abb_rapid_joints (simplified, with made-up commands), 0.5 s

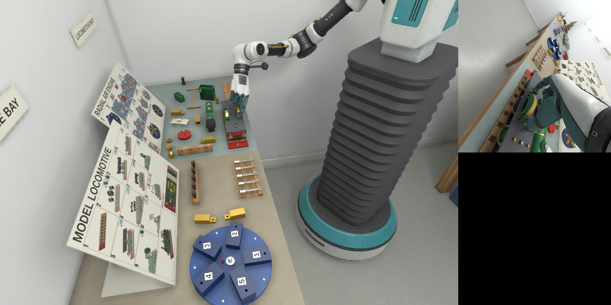R joints 11 38 96 62 -71 -63, 492 -374 938, 29 -14 -95, 49 87 2, 60, tips 15 -5 124, 15 94 126, 7 45 62, -10 42 56, -22 42 51. Torso joints 449. Base. Camera 1063 387 1553, -41 -62 -67, -79 60 -8
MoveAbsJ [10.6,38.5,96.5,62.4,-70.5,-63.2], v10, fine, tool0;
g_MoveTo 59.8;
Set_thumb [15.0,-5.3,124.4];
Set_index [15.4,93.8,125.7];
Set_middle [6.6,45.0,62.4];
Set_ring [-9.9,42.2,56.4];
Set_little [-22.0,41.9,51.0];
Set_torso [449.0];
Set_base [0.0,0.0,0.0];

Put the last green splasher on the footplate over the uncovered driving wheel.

MoveAbsJ [11.2,37.3,94.1,62.5,-70.9,-65.3], v30, fine, tool0;
g_MoveTo 44.8;
Set_thumb [15.0,12.7,126.4];
Set_index [16.1,75.2,126.4];
Set_ring [-9.9,43.2,55.4];
Set_little [-21.7,41.9,50.9];
Set_base [0.1,0.1,0.0];
